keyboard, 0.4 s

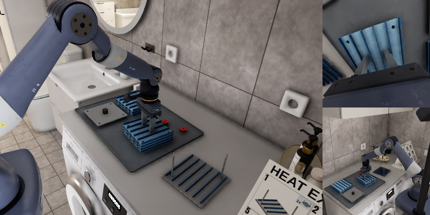R -23 559 787, -1 100 -1, -56 0 83, 48. Base. Camera 618, 3 51 86, 100 -5 0

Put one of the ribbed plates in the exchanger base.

> d1 x40
